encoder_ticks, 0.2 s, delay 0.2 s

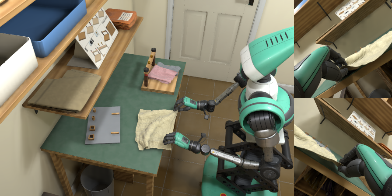R joints 13 40 -53 119 -66 -50 93, 488 -75 32, 78 11 -62, 61 8 79, 0, tips 16 40 125, 23 49 125, 4 47 126, -12 47 122, -28 49 109. L joints -18 10 -4 121 -58 -2 63, 492 180 31, 80 -10 -59, -59 8 -81, 3, tips 16 -39 123, 21 -57 126, 4 -56 125, -14 -60 123, -30 -59 111. Torso joints 197. Base. Camera 360 1199 1286, 18 -72 -67, -97 -25 0
2195,2503,1449,3406,1297,1482,3108,0,16,40,125,23,49,125,4,47,126,-12,47,122,-28,49,109,1844,2159,1999,3422,1393,2030,2770,3,16,-39,123,21,-57,126,4,-56,125,-14,-60,123,-30,-59,111,197,0,0,2048

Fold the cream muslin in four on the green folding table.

2195,2504,1449,3406,1297,1482,3108,0,17,62,116,20,38,121,5,42,122,-12,47,122,-28,49,109,1850,2079,2046,3385,1375,2123,2741,40,15,-19,124,21,-75,125,4,-75,125,-13,-74,122,-28,-76,109,197,0,0,2048
